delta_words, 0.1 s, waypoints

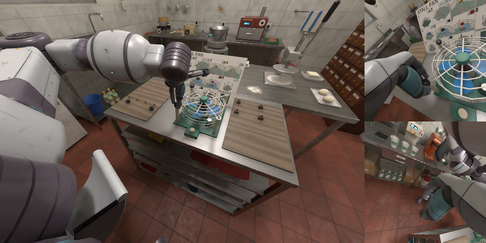R 638 214 -63, 0 100 0, -76 0 -64, 36, tips 21 30 153, 30 86 155, 6 86 155. L -25 353 490, 0 100 -1, 25 -1 -97, 25, tips 21 -35 153, 30 -81 155, 6 -80 155. Base. Head 45 45. Camera 498, 0 70 71, 100 0 0

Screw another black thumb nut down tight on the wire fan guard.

R left 1 up 1 cw 1 open 1t499500500i500500500m500500500 L left 1 down 1 near 1 ccw 1 close 3t500501500i500502500m500506500 B500500500 E499500
